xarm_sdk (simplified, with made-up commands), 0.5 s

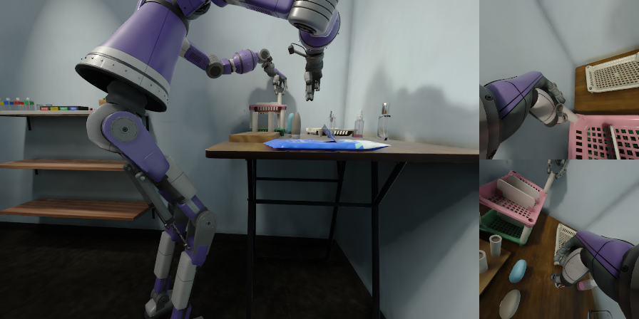R 517 -232 918, 0 0 -100, 87 50 0, 24, tips 15 27 124, 24 66 125, 7 66 125, -10 40 66. L 715 96 987, 1 -3 -100, -95 30 -2, 21, tips 15 -27 124, 24 -62 125, 6 -64 125, -10 -43 56. Base. Camera -280 -763 806, 62 77 -16, 78 -63 0
right.set_servo_cartesian([517.2, -231.9, 917.7, -179.9, 0.1, 120.0])
right.set_gripper_position(212)
right.move_thumb(14.7, 27.2, 124.0)
right.move_index(24.0, 66.5, 125.5)
right.move_middle(6.7, 65.8, 125.4)
right.move_ring(-9.9, 40.0, 65.6)
left.set_servo_cartesian([714.5, 96.2, 987.1, -178.9, -1.7, -107.6])
left.set_gripper_position(188)
left.move_thumb(14.6, -27.0, 124.2)
left.move_index(24.2, -62.0, 125.2)
left.move_middle(6.0, -64.4, 124.5)
left.move_ring(-9.8, -42.6, 55.6)
base.move(0.0, 0.0, 0.0)

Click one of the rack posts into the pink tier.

right.set_servo_cartesian([517.0, -231.9, 917.5, -179.9, 0.1, 120.0])
right.set_gripper_position(215)
right.move_thumb(14.7, 26.8, 123.9)
right.move_index(24.1, 66.6, 125.4)
right.move_middle(6.6, 65.9, 125.3)
right.move_ring(-9.9, 40.0, 65.7)
left.set_servo_cartesian([696.9, 103.6, 996.3, -178.9, -1.7, -107.6])
left.set_gripper_position(228)
left.move_thumb(14.7, -26.0, 124.2)
left.move_index(24.2, -67.0, 125.2)
left.move_middle(6.1, -67.4, 125.6)
left.move_ring(-9.8, -40.4, 64.5)
base.move(-0.1, 0.0, 0.0)
